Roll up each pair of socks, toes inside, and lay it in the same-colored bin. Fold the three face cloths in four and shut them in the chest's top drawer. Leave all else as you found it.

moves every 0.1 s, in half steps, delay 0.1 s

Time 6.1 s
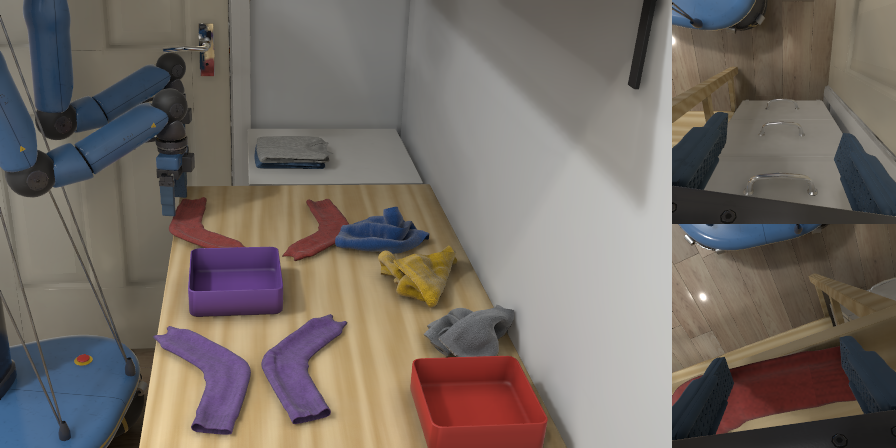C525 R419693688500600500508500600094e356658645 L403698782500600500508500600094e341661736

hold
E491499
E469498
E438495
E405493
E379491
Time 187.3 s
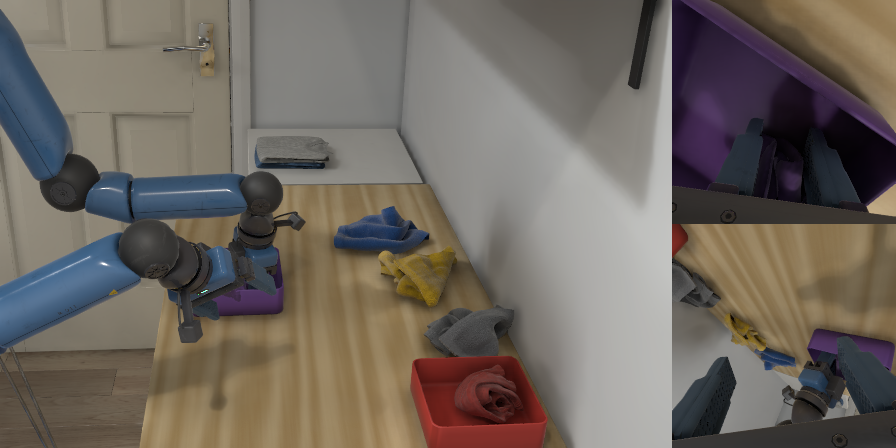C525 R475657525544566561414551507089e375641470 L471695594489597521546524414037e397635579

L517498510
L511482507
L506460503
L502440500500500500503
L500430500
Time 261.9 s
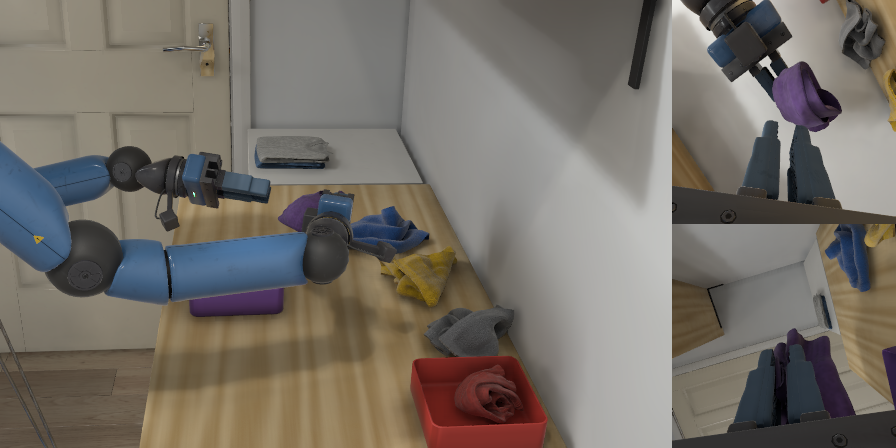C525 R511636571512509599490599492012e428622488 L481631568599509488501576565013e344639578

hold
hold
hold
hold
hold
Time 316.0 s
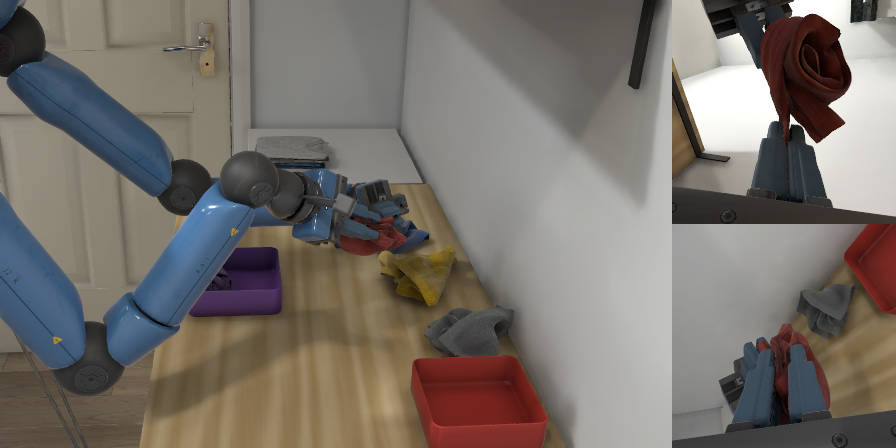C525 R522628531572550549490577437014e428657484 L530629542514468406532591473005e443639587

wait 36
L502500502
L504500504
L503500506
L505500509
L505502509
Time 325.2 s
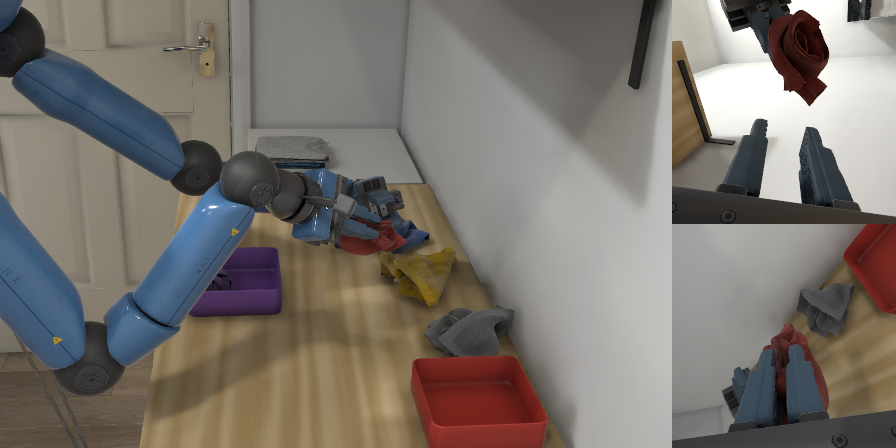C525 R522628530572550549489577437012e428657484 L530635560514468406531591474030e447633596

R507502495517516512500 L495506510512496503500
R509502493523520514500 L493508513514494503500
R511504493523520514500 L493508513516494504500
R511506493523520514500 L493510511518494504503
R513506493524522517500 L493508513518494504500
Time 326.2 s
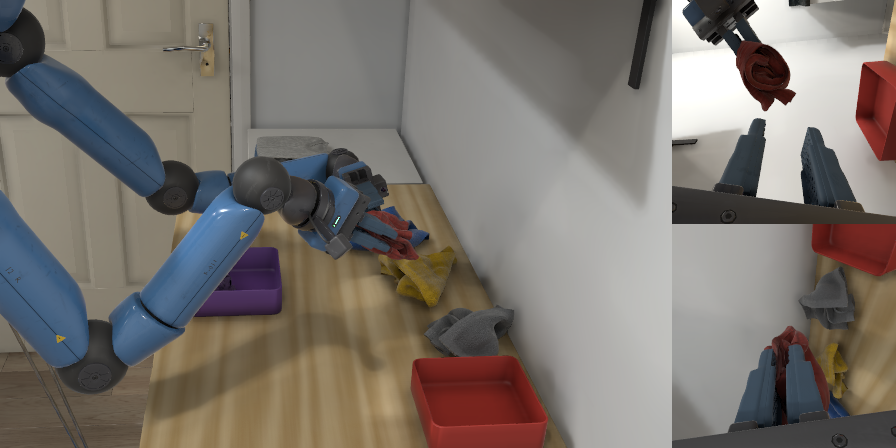C525 R528631527575551542451585483011e429656484 L526640566526497404527596505033e435643597

R513508493524522517500 L493508513518494504500
R513508493523522514500 L493508511518494504500
R513506495523522514500 L495508512516494504500
R513506495524522517500 L495510513516494502503
R513508495524520517500 L495510513516492502500
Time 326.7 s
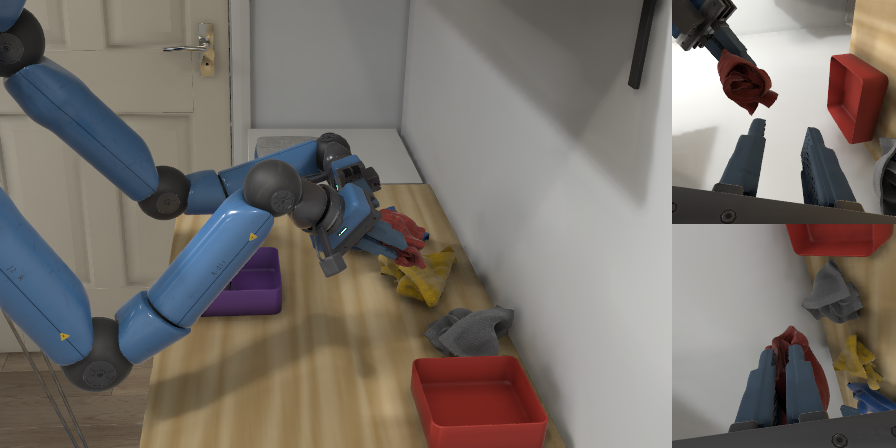C525 R532634526575554538437576516011e431655485 L524643570532515407523595523033e431647598

R513510493523520514500 L495508513516492504500
R513508493523522514500 L495508513518494504500
R513508495525522515500 L495508512518494504500
R515508496525522513500 L495508512516494504500
R515510496523524512500 L495508513514496503500
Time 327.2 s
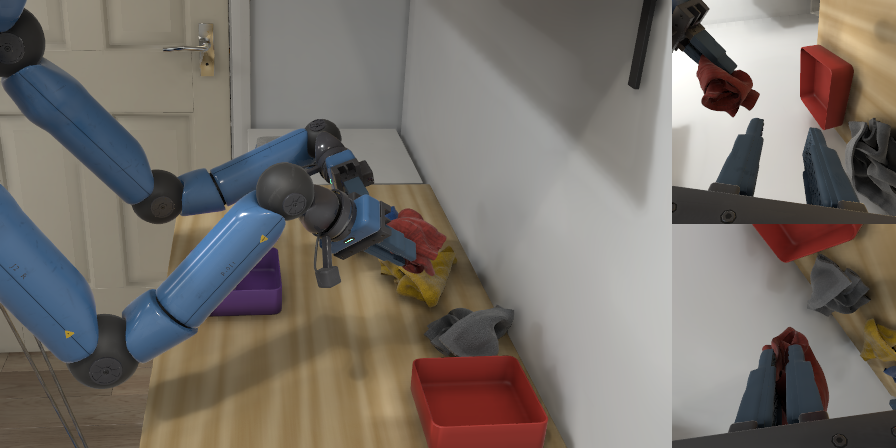C525 R535636525575556536434561543011e433654485 L523645574537530412518591538036e429648598

R515510496523524512500 L495508513514496503500
R517508496523524510500 L495510513514494501500
R517510494523524510500 L495508513514494501503
R517510496523524512500 L495508513514494503500
R517510496523524512500 L495508513516494504500
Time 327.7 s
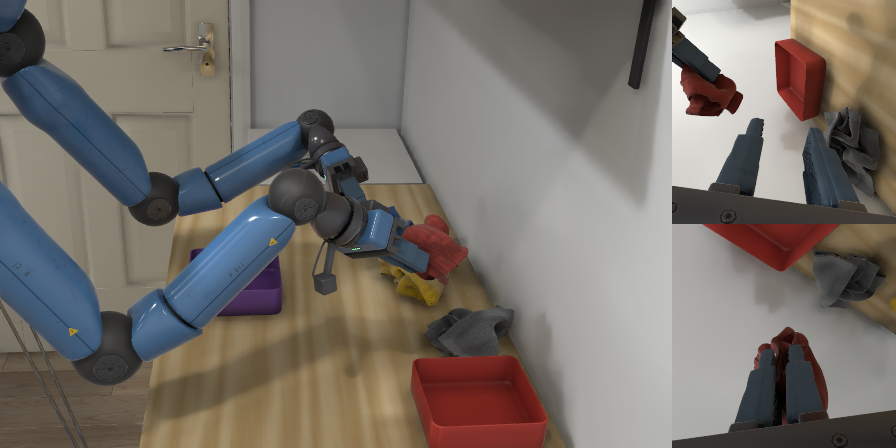C525 R541639523576557530442539571011e435653486 L522648578541543420512585552036e427649598

R517512496523524510500 L495508513516496504500
R517512496523526510500 L495508512514496503500
R517512496523524512500 L497508512514494501500
R517512496523524512500 L495508512514494503500
R517512496523524510500 L495506513514494503500
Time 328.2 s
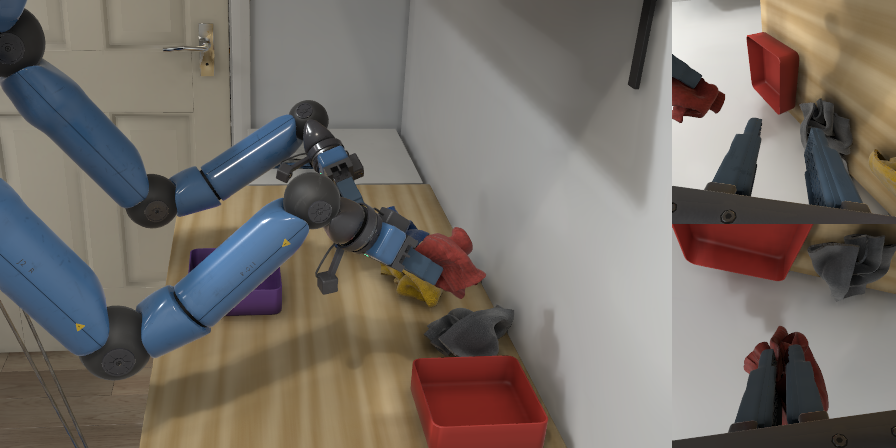C525 R545643522576560525458516589011e437651486 L520650582544555429507577564039e426650597

R517514496523524510500 L497508514514494503503
R519514496523524512500 L497508512516494504500
R518512498523524512500 L495506512516496502500
R516514498523524510500 L495506512514496501500
R515514496523524510500 L497508512514494503500
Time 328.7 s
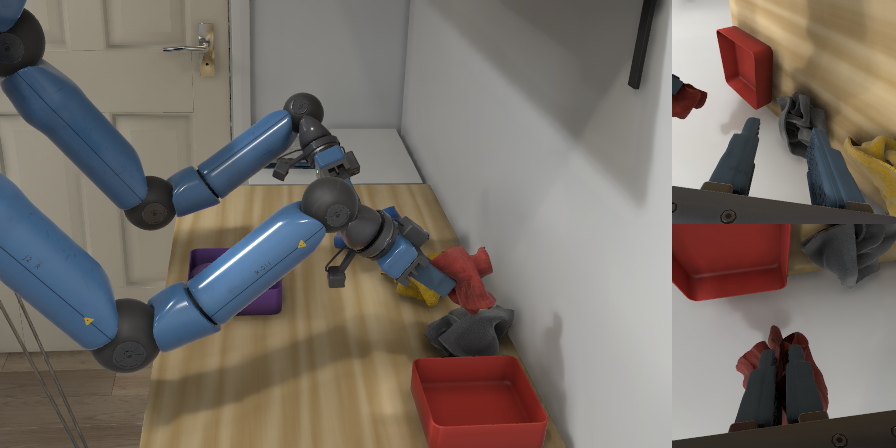C525 R551647521575563521479492597011e440649487 L519653585546565440502567574042e426651596

R515514496523524512500 L497506512514494503500
R516514498523524512500 L497506512514494503500
R516516498523524510500 L497506510516494504500
R514514498523526509500 L495506510516494504503
R514514498521526508500 L495506510514496501500
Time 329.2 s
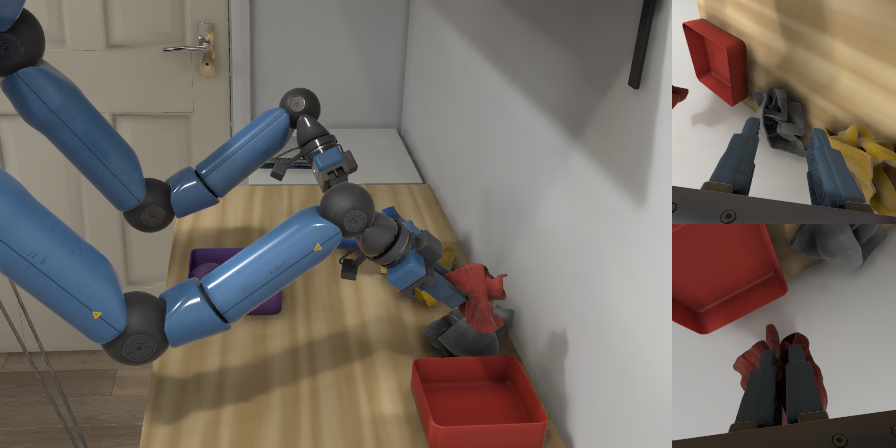C525 R555651520573566518505469595011e443647488 L518655588546575452495556583042e426651594

R514514499521526508500 L497506510514496501500
R514516499521526506500 L497506510516494504500
R514516498523526507500 L497506510516494504500
R514516498523526507500 L495504508514494503500
R514518498521526506500 L495504508514494503500
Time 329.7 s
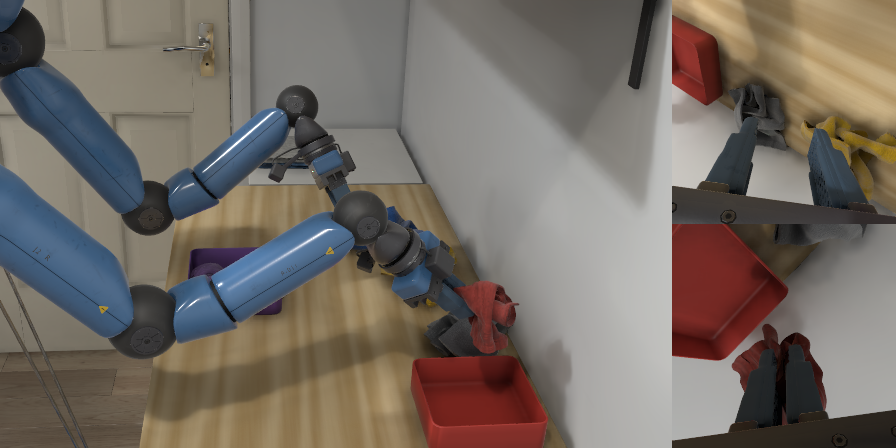C525 R559656520572568514530451582011e446645489 L517656591546582466489544589045e426652592

R512518497521526506500 L497504510514494503500
R512516499523526507500 L497504510514494503500
R514518499523528507500 L497504510516494502503
R514518498521528506500 L497506508516496502500
R512518497521526506500 L497504508514496503500
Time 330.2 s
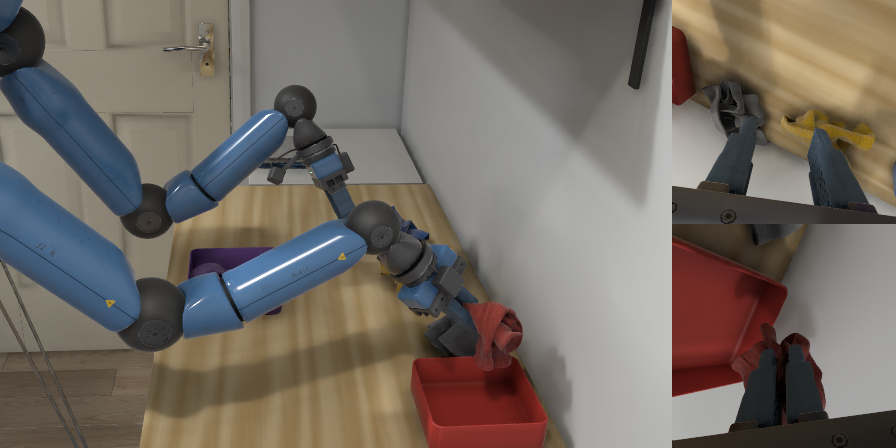C525 R563662519571570510552439559011e449642490 L517658594546587480483530594048e426652590

R512520499521526506500 L497504508514494503500
R512520499521526506500 L497502508514494503500
R512520499523526507500 L495504508516494504500
R512520497523526507500 L497502508516494502500
R512520499521528506500 L497502508514494501500
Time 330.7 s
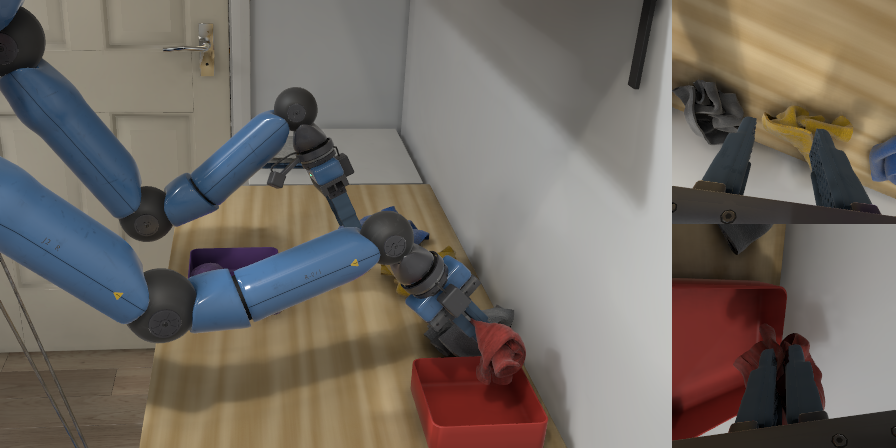C525 R567667519568572509568433530011e452639491 L516659596544590495477516596048e426652587

R512520499521526506500 L497502506514494503500
R510516501517520506500 L498504504512496503500
R506512499512514503505 L498502504508498501500
R502506500506508501500 L498500502504498500500
hold
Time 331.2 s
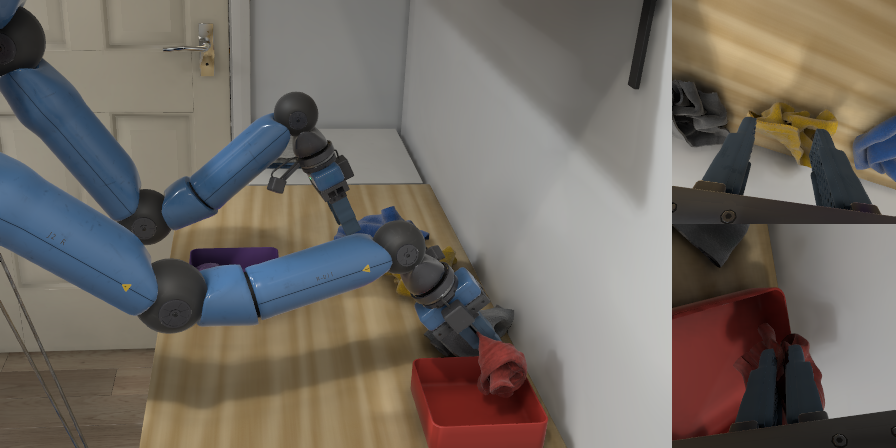C525 R569672519567574507574433509011e454636491 L515660597542591505474507596048e426652585

hold
L500500500
hold
hold
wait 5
R500510500
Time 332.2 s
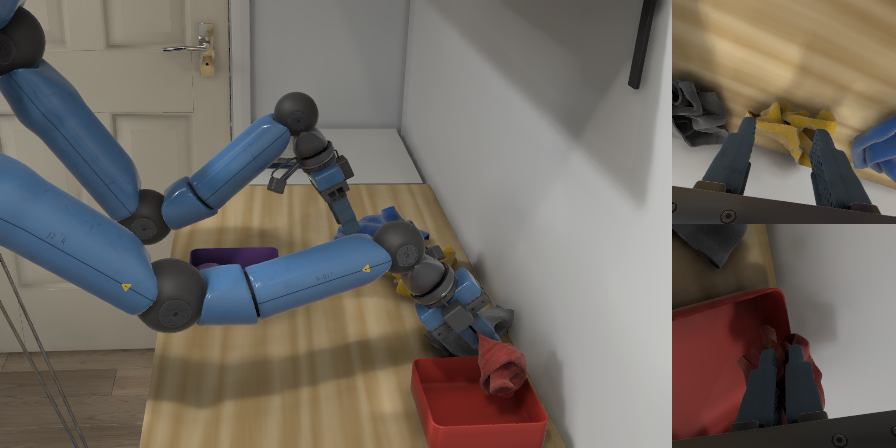C525 R569671519567574507574433509011e454636491 L515660597542591505473507596048e426652585

R498524500
R498534500502500500500
R498540500
R496540500502502502500
R492536499499502506500
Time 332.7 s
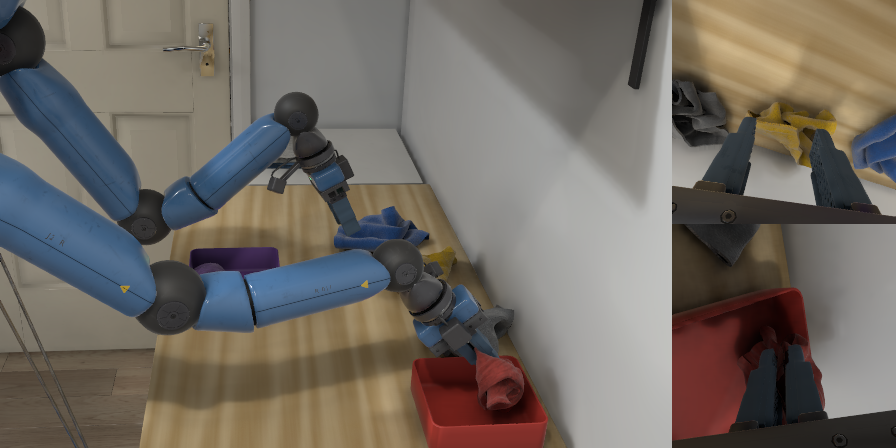C525 R569680519566574507574433508011e454637491 L515660597542591505473507596048e426652585

R490528499499500506500
R490524499499500506500
R486522499499500510500
R480518498501500514500
R476514497501500514500
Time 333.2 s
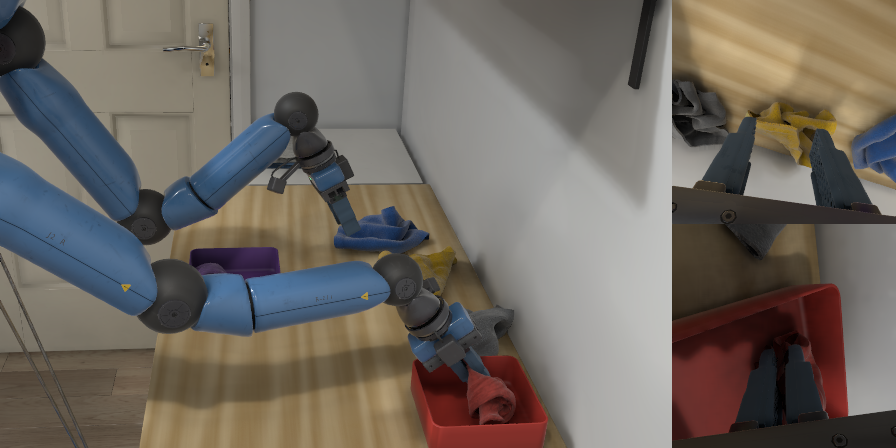C525 R565688519559580507580440508011e454636491 L515660597542591505473507596048e426652585

R472510497498500516500
R470506497498500516500
R468502497498500516500
R468502497498500516500
R468500497498500518500
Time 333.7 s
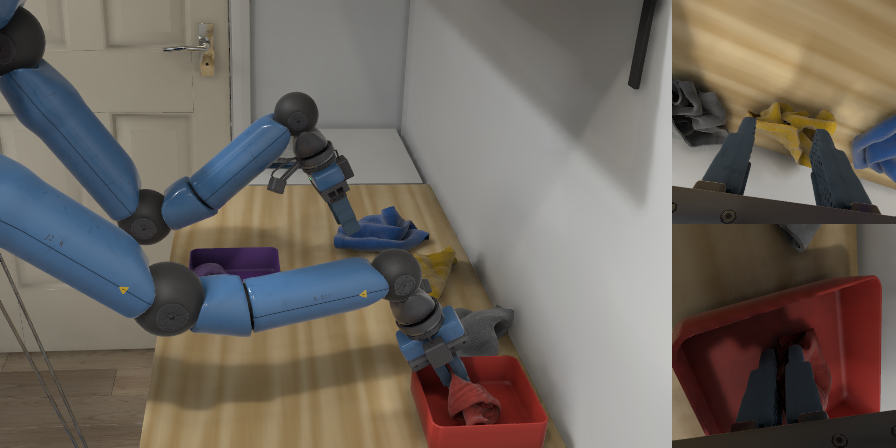C525 R557690518547588506587452509011e453638491 L515660597542591505473507596048e426652585

R468500497498500522500
R472498497497500526500
R476498497497500524500
R484498498498500518500
R490500499499500510500
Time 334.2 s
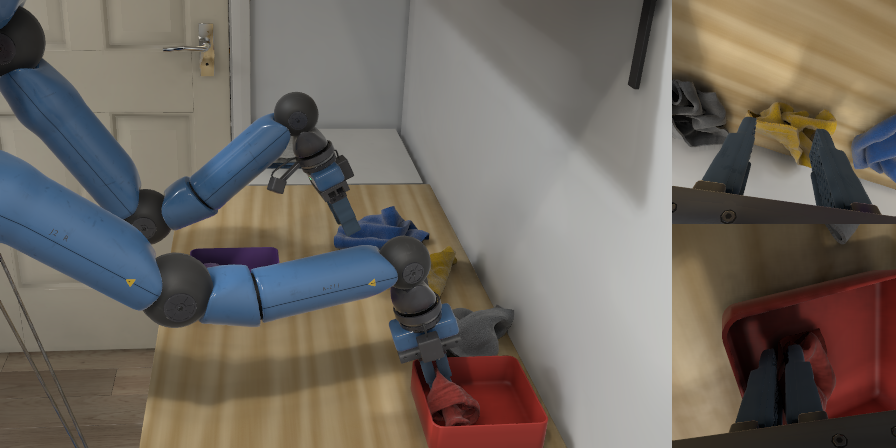C525 R551690517530595504595470510011e456634492 L515660597542591505473507596048e426652585

R498498500500500504500
hold
hold
R498498500500504502500
R498500500500508504500
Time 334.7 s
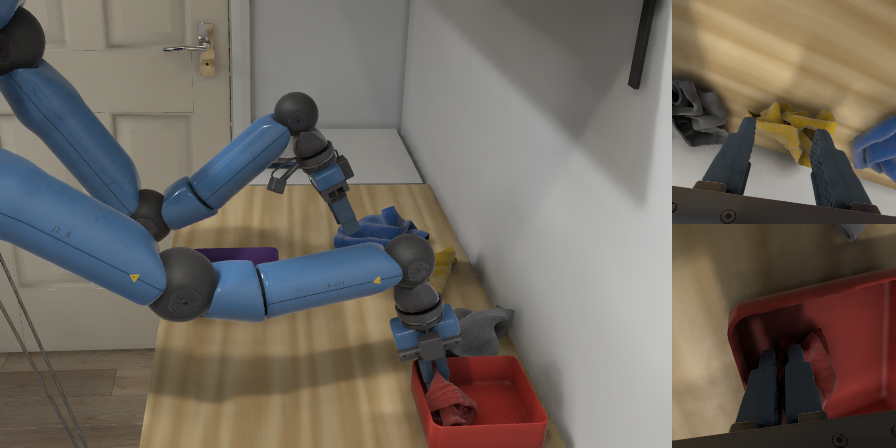C525 R550689517527596503596473510011e458632492 L515660597542591505473507596048e426652585

R498500500501512508500
R498500500501516510500
R498500498501518510500
R498498500503518510500
R498498500503514510500
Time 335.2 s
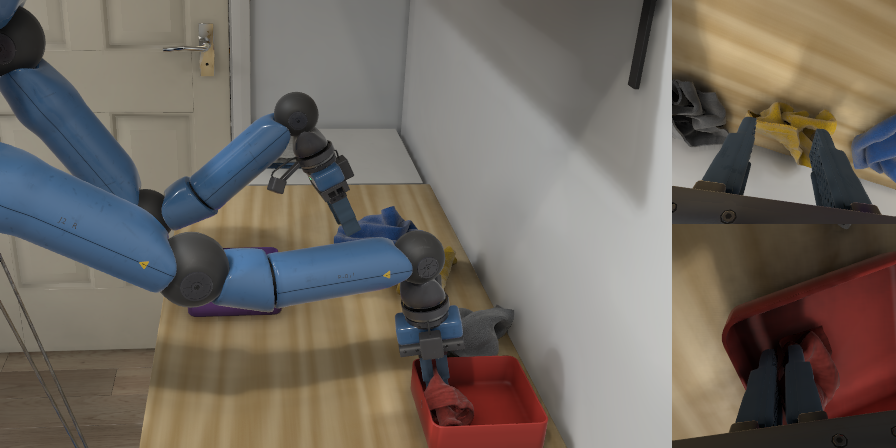C525 R550690517520598501598480496011e461627493 L515660597542591505473507596048e426652585

R498500500501510508500
hold
R500498500500502500500
R500498500
hold
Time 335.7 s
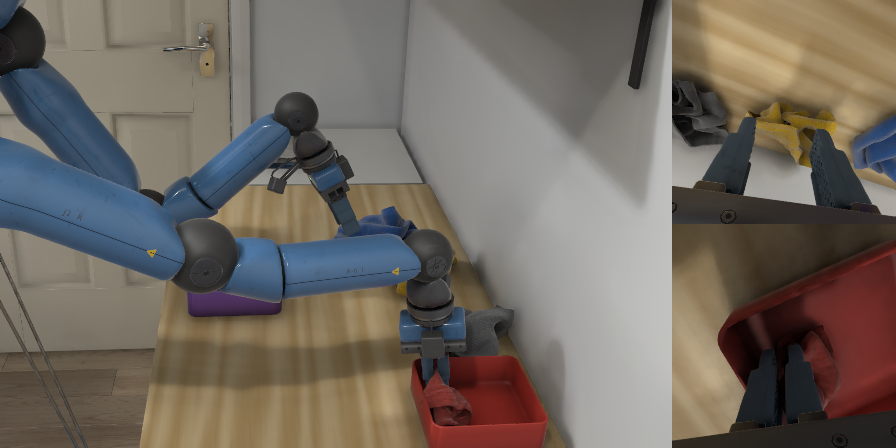C525 R550690517516599501598485490011e464622494 L515660597542591505473507596048e426652585

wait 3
R500500500500500500510
R502500500500500500504
R502498500500500500512
R502498500
R504498500500500498511
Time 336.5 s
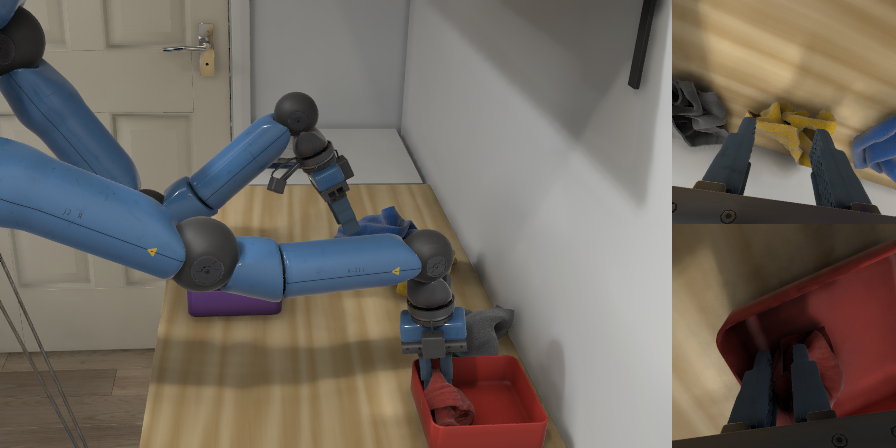C525 R550690517516599501598484490022e465622494 L515660597542591505473507596048e426652585

R506498501500500496500
R506500501501500494506
R506498501501500494500
R508498501499500494507
R510498503499500494500
